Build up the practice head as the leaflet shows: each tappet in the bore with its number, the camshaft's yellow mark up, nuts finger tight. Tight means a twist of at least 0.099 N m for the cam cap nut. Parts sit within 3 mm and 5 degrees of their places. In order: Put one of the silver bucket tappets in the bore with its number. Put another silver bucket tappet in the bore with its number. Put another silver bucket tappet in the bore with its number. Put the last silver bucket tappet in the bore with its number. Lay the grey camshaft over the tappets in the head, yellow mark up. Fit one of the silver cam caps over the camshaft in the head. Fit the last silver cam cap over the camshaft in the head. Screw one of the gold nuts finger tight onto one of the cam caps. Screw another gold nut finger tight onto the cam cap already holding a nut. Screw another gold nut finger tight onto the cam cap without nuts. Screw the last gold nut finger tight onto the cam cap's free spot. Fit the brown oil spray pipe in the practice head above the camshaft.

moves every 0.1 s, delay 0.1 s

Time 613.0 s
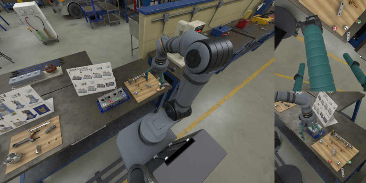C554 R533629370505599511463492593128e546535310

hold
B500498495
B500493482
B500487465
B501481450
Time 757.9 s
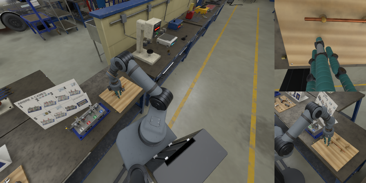C554 R449692379500600500488500599028e479573355

R500520501
R499517501500499500500
R500515500
R500513500500500500472
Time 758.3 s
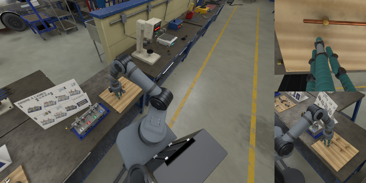C554 R449700379499600500486500599028e477579357

R500507500
R500503500500502501500
hold
hold
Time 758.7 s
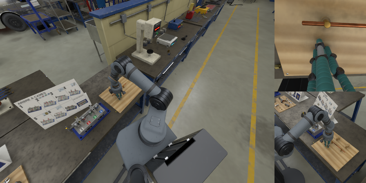C554 R449703379499600500487500599017e476582358

hold
hold
hold
R499488499
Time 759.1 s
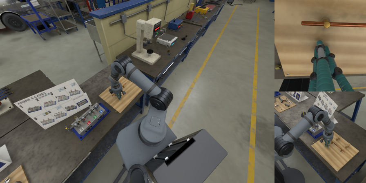C554 R449703379499600500488500599012e476582358

R498477498500498500500
R493473492500490499500
R487474484500481499500
R478475476500470499500
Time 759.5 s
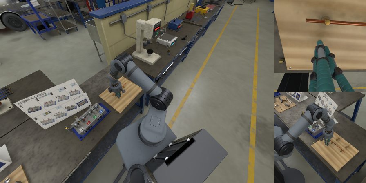C554 R448696378499600500482499598011e477576355

R473476470500462499500
R470476467500458499500
R470476466500457500500
R469475466500457500500e489488476
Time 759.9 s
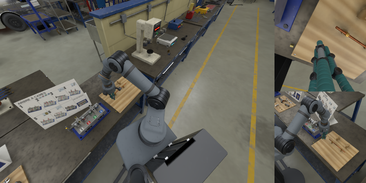C554 R439686368499600501441499581011e472568346

R469475466500457500500
R469475466500457500500
R469476466500457500500
R470477467500457499500
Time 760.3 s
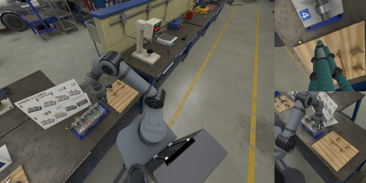C554 R425675353499600501404498528011e467562336

R470476467500457499500
R472478469499459500500
R475483473500462500500
R483494481500475500500
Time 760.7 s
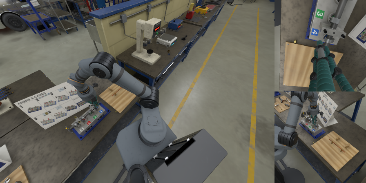C554 R411663337499600500409500458011e460559328

R490505489500488500500
R495509496
R498507499
hold
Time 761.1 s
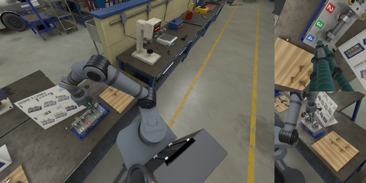C554 R405664331500600501422500437011e456560324

R501501499
hold
hold
R500503501
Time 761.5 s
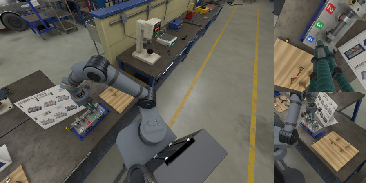C554 R405665331499600500422500437011e455560324

R500506500
R500508500
R501507500
R501507500
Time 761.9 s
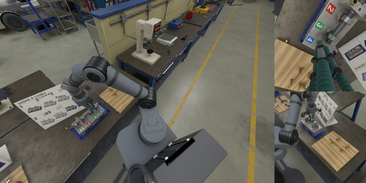C554 R405667331499600500422500437011e455561325

R500507500
R501507500
R501505500
R501504500
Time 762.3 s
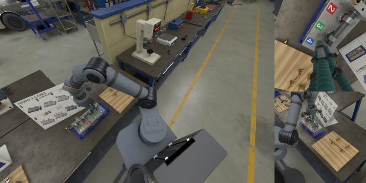C554 R405669331499600500422500437011e454563325

hold
hold
R501504500499523499504
R501504500499546499500e502507502
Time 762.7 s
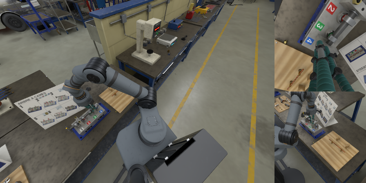C554 R405670331499600501422499437011e454563325

R501504500500555499500e503505500
R501504499500555500500e501502499
R501503499500555500500e501502499
R501503500499555499500
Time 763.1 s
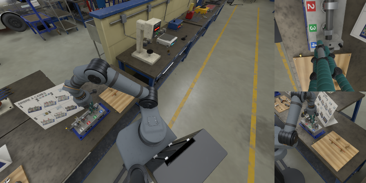C554 R405669331499600501400499506012e454564325

R501503500499556499500
R501503499499555500500
R501503499500555500500
R501503499499555499500e502506501
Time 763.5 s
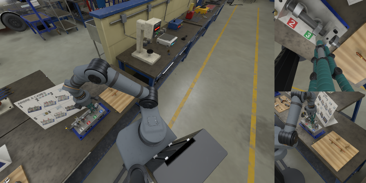C554 R405669331499600500436499577012e455564325

R501503500499555499500
R501503499500555500500
R501503499500555500500
R501503499499555500500
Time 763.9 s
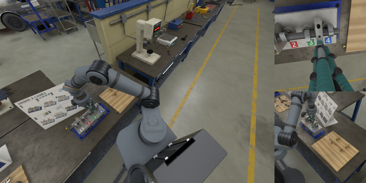C554 R405670331499600501513500599012e455566325

R501503499499555500500
R501503499499556500500
R501503499500556499500
R501503499500555499500e501508500
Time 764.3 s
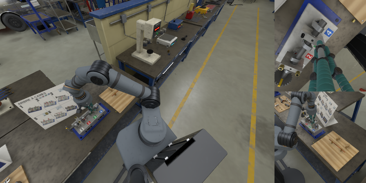C554 R405670331499600500582501558012e456566325

R501503499499555500500
R501503499499555500500
R501503499500556500500
R501503499500556499500
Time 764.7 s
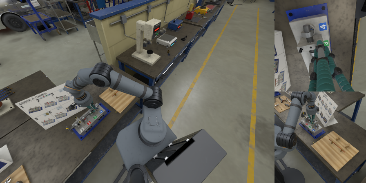C554 R405671331499600500598501480012e456570325

R501503499499555499500
R501502499499555500500
R501502499500556500500
R501502499500551499500
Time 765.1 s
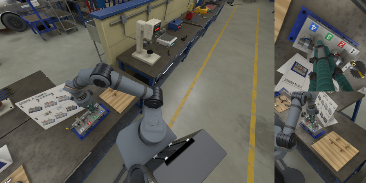C554 R405671331499600500560501420012e457571325

R501502499500532499500
R501502499500512499500
hold
hold
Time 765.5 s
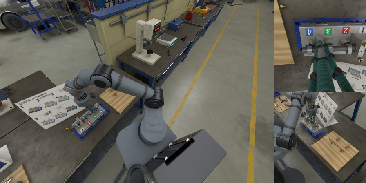C554 R405671331499600501506501400012e458571325

R501503499500499500510
R501503499500494500507
R501503499499476499500
R500501500500456500500
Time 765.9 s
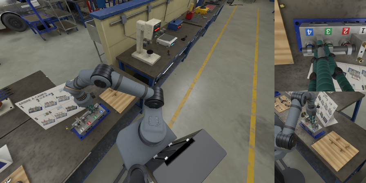C554 R405672331499600501509501400016e458571325

R500500501500447500500
R500499500500445500500
R499499500500445500500
R500500500500445500500
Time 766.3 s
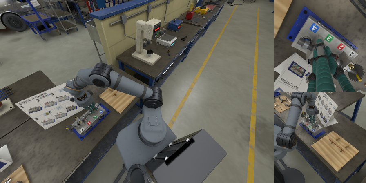C554 R405672331499600500573501432019e456570325

R500500500500444500500
R500500500500445500500e500499500
R500500500500445500500
R500500500500445500500
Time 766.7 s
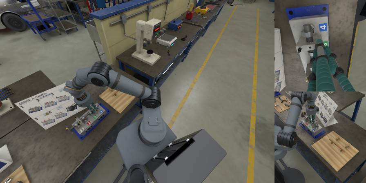C554 R405672331499600500600501508019e456568325

R500500500500445500500
R500500500500445500500
R500500500500445500500
R500500500500446500500
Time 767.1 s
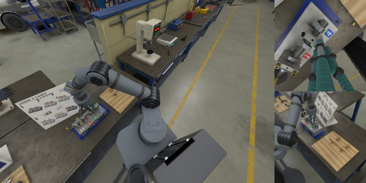C554 R405672331499600500561500579019e455567325

R500500500500445500500e501500500
R500500500500445500500
R500500500500446500500
R500500500500445500500
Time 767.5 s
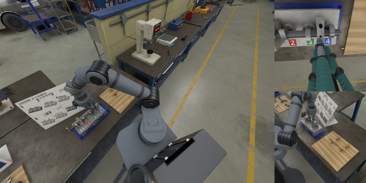C554 R405672331499600500484500599019e455566325

R500500500500445500500
R500500500500445500500
R500500501501446500500
R500500500501446500500
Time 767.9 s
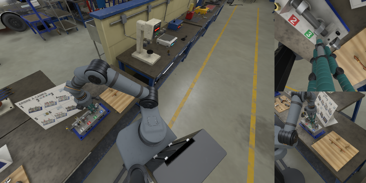C554 R405672331499600500416500555019e454565325

R500500500500445500500e501500500
R500501500500446500490
R500500500500455500500
R500500500500467500500
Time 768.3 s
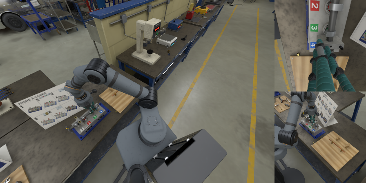C554 R405671331499600500403499477018e454564325

R501500499500494499500
R501500499500521499500
R501500499500541500495
R501500499500551500500
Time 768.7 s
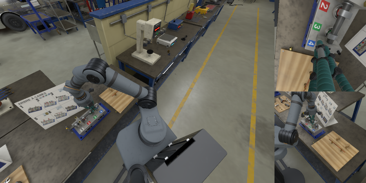C554 R405671331500600500407500464012e453564325

R501500499500555500504e503504500
R501500500500557499500
R501500500499556500500
R501500500500556500500
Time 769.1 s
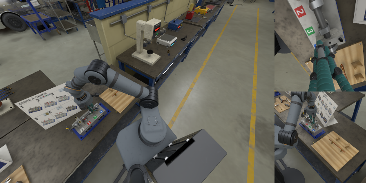C554 R405672331499600500409499541012e454566325

R501500499500555500500
R501500499499555500500
R501500499499555500500
R501500499500556500500e503505500
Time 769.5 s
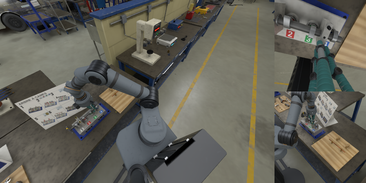C554 R405672331499600500469499595012e454566325

R501500499500555500500
R501499500499555500500
R501499500499556500500
R501499499500555500500
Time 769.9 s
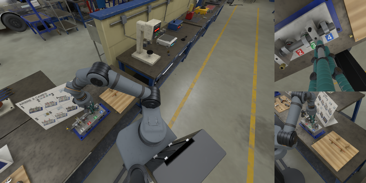C554 R405673331499600500550500587012e455569325

R501499499500555500500
R501499499500555500500
R501499499500555500500
R501499499500555500500
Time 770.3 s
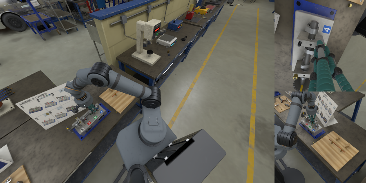C554 R405673331499600500595501532012e456569325

R501499499500555500500
R501499499500555500500e504506500
R501499499500555500500
R501499499500555500500
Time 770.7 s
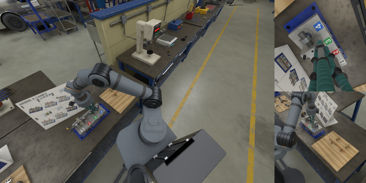C554 R405673331499600501582501443012e457571325

R501499499499555500500
R501499499499552500500
R501499499500532500500
R501499499500512499500
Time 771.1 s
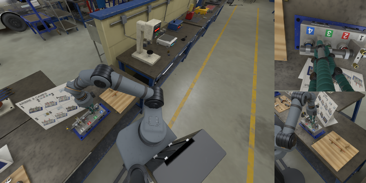C554 R405673331499600500516500401012e458572325

hold
hold
R501499499500498500510
R501499499500494500507
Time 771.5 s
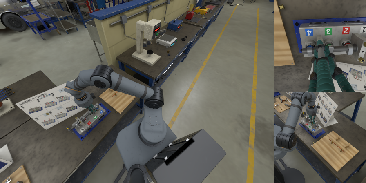C554 R405673331500600500505500400012e457572325

R501499500500475500500
R500500500500455500500
R499500500500447500500
R500500500500445500500
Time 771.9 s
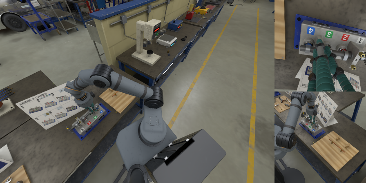C554 R405673331499600500539501408019e457571325

R500500500500445500500e500499500
R500500500500444500500
R500500501500445500500
R500500500500445500500
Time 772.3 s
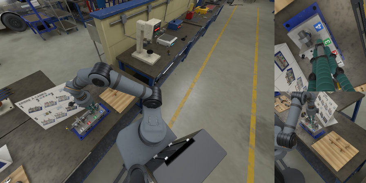C554 R405672331499600500594501467019e456569325

R500500500500445500500
R500500500500445500500
R500500500500445500500
R500500500500445500500
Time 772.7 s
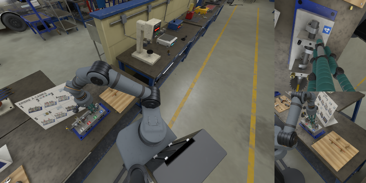C554 R405672331499600500588501547019e455567325

R500500500500445500500e500501500
R500500500500445500500
R500500501500445500500
R500499500500445500500
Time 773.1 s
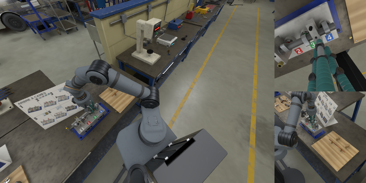C554 R405671331499600500525500597019e455566325

R500500499501446500500
R500500500501446500500
R500500500500445499500
R499500500500445500500
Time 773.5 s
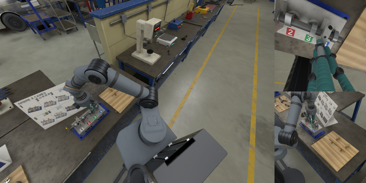C554 R405671331499600500446499584019e455564325

R500500500500445500500
R501500500500445500500
R500500500500446500500
R500500500500447500490
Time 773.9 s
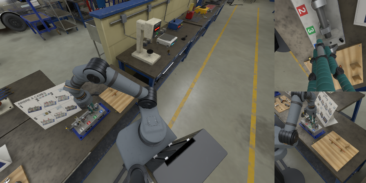C554 R405671331499600500401499517019e454563325

R500500500501454500500
R500500500501466500500
R501500499500493500500e500504501
R501500500500521500494
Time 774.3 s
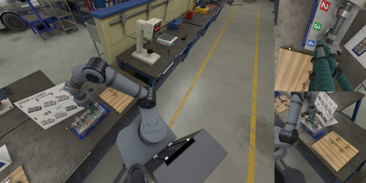C554 R405671331499600500412499452013e453563325

R501500499500541500500
R501500499499552500500
R501500499499556499504
R501500499499556499500
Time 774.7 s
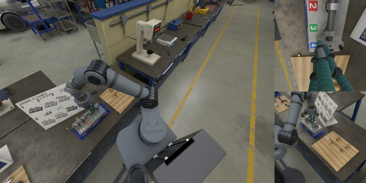C554 R405673331499600501400499501012e454566325

R501500499500555500500
R501500499500556500500e502505500
R501500500499556500500
R501500500499555500500
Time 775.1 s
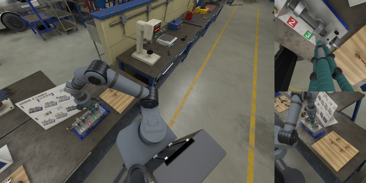C554 R405673331499600501426499567012e454567325

R501500499500554500500
R501500499500555500500
R501500499499556500500
R501500500499555500500
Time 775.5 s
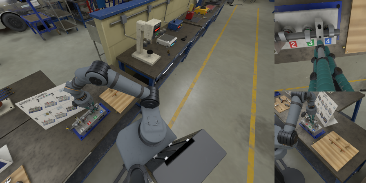C554 R405673331499600501510499599012e455567325

R501500499500555500500
R501500499500555500500e503505500
R501500499500556500500
R501500499500556500500
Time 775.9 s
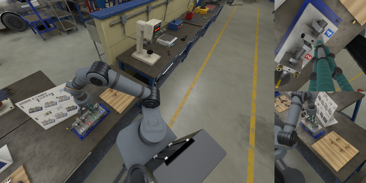C554 R405673331500600500580500560012e455569325

R501499499500555500500
R501499499500555500500
R501499499499556500500
R501499499499555500500
